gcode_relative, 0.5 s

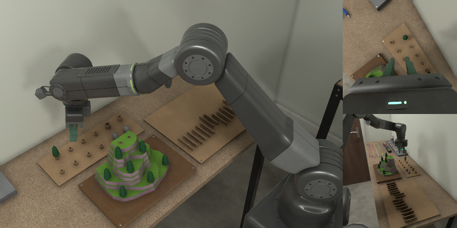R 653 344 129, 10 16 -98, 85 -52 0, 30. Base. Camera -143 697 972, 53 -50 -68, -69 -72 -1

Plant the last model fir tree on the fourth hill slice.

G91 G1 X51.9 Y41.2 Z-36.3 A0.1 B0.0 C4.1 S30.0
